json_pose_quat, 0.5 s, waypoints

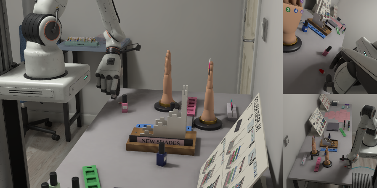R 281 226 28, 1 1 -100, 4 -100 -1, 11, tips 24 43 155, 25 90 157, 9 62 105, -14 57 94, -30 56 85. Base. Camera 694 -1384 627, -17 93 -33, 98 18 -1
{"arm": {"position": [0.281, 0.226, 0.028], "rotation": [0.005, -1.000, -0.021, -0.003], "gripper": 0.011, "thumb": [0.024, 0.043, 0.155], "index": [0.025, 0.090, 0.157], "middle": [0.009, 0.062, 0.105], "ring": [-0.014, 0.057, 0.094], "little": [-0.030, 0.056, 0.085]}, "base": [0.000, 0.000, 0.000]}

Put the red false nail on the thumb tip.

{"arm": {"position": [0.301, 0.224, 0.004], "index": [0.025, 0.089, 0.157], "middle": [0.009, 0.062, 0.106], "little": [-0.029, 0.056, 0.085]}}
